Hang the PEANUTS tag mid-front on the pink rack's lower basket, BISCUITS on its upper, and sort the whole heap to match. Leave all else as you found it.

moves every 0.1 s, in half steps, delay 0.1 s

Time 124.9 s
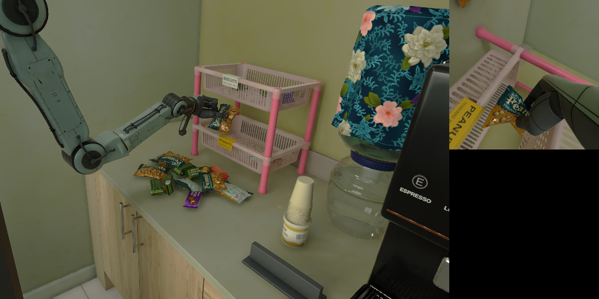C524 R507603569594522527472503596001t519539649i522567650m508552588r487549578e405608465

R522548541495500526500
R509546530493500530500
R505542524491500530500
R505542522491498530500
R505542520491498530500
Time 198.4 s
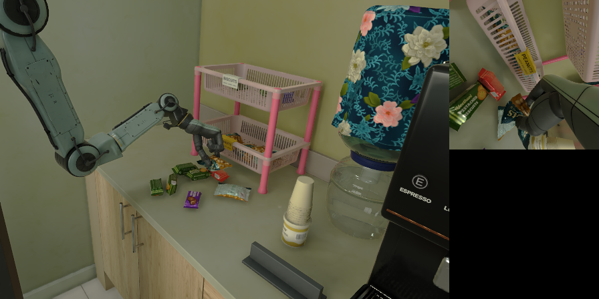C524 R499630518538582457583491555004t520537649i522568651m508553585r486549576e400610461

R492470512486468493500m500500502
R494470512486468491500
R494470510486468491500m500500501r500500501
R492470510488468490500m500500501
R494470510488468488500
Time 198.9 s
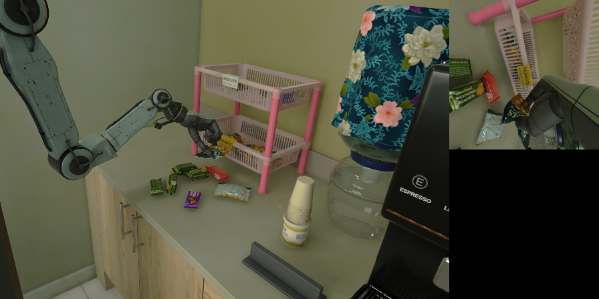C524 R498622521556573460563493577004t520537649i522569651m508553587r486549577e397611458

R494470510488468488500t500502500r500500501
R494470510490468488500
R496470510492468488500
R496472510492468488500
R496472510492466488500
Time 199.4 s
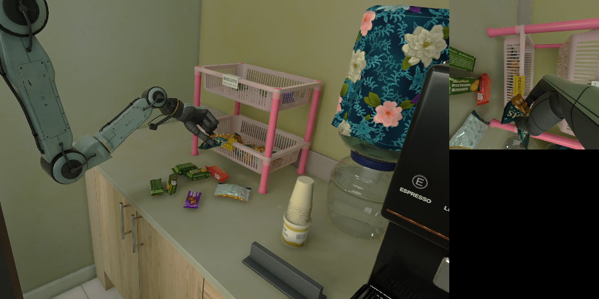C524 R497613525574562474536496593004t520537649i522569651m508552587r486549578e394612454

R498472512492466488500
R500472512492468490500
R500472512492466490500
R503474514494466488500
R505474518496468488500
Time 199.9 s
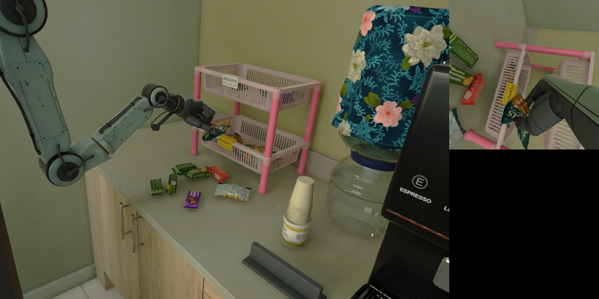C524 R497605529586552496504502600004t520537649i522569651m508552587r486549578e393612452

R511478522496468488500
R521482527497468486500
R534490539501472482500
R550498552505478480500
R560508562507484482500
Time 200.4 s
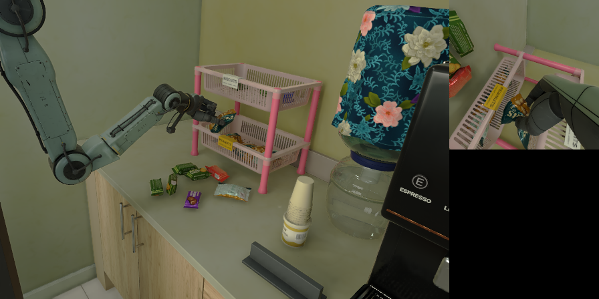C524 R503600539590538520476505597004t520537649i521569651m508552587r486549578e398611454

R567516565509492482500
R567522565509498484500
R565526566510500488500
R560530562508500498500
R554538552502500512500
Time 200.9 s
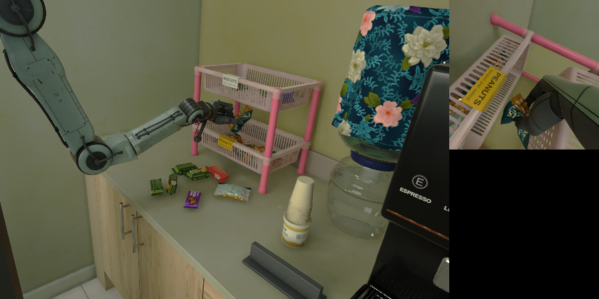C524 R522604557593524527472501596004t520537649i521569651m508552587r486549578e410608462

R544542540499498522500
R531542531497498528500
R525540525495500530500
R523536523495500530500
R523536521495498530500
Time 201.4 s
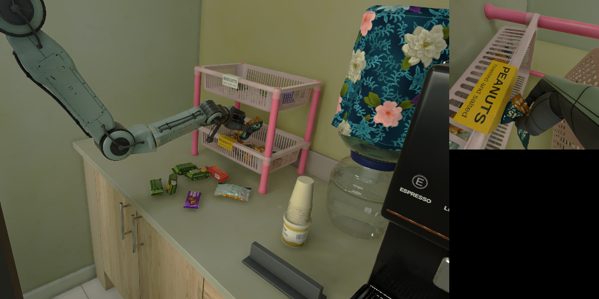C524 R533617568584547527472496596004t520537649i521569651m508552587r486549578e427598474

R525538521495498530500
R523534519495498528500
R519528517497498524500
R512518512499498516500
R504506504498500508500
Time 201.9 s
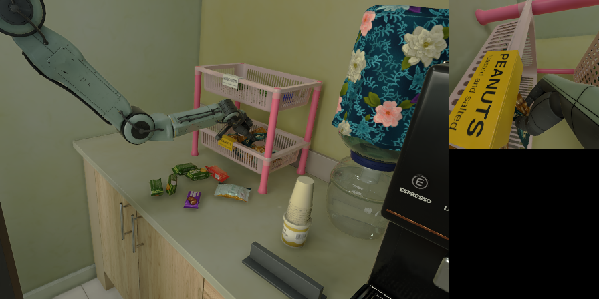C524 R538627573571566526471493596004t520537649i521569651m508552587r486549578e437589480

R500500500
hold
hold
hold
hold
hold
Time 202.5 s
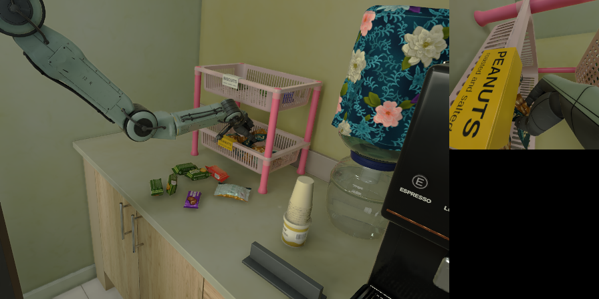C524 R538627573570567525472493596004t520537649i521569651m508552587r486549578e439587481

Rt500501500i500499500m500500501
R500502500t499488502i498514502
Rt500466502i498539502m500500502r500500501
Rt500454498i498548498
Rt500464496i500540495
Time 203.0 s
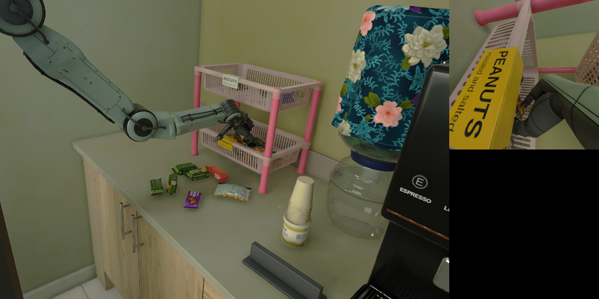C524 R538628573570567525472493596041t519514652i519597654m508552589r486549579e439587481

Rt500481496
Rt500492498i500510497
Rt501496499i500504499
Rt501499500
R498498498500500498500
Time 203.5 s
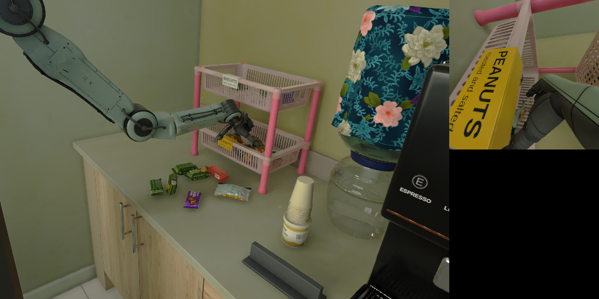C524 R538627573570567525472493596083t519486647i519624649m508552590r486549579e439587481

R492488492502500490500
R483478487503500482500
R475468481505502474500
R471458477505502468500
R469454475505502466500
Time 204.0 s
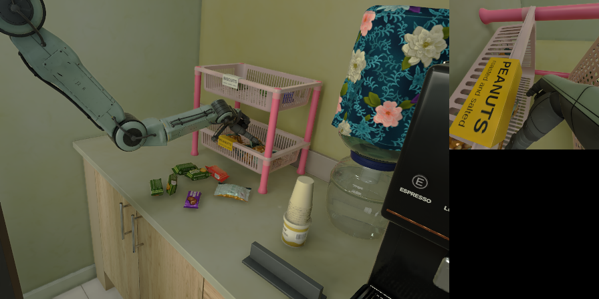C524 R534620569581552527471496596083t520487647i519625648m508552590r486549579e429596475

R469456473507502466500
R469458471507500466500
R465458467505500466500
R450468454503500470500
R436480440503500478500
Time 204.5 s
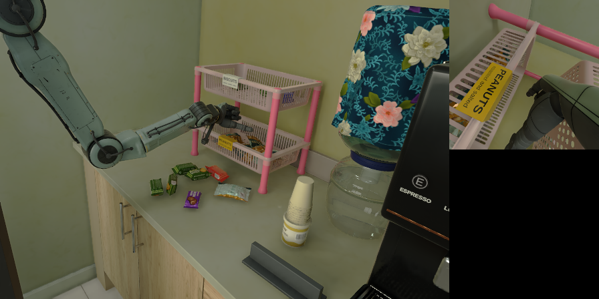C524 R524607559593523528471500596083t520487647i519625648m508552590r486549579e413606464

R429492431502500488500
R427504429
R431514427498500502500
R437518424496500508500
R455524424495504518500
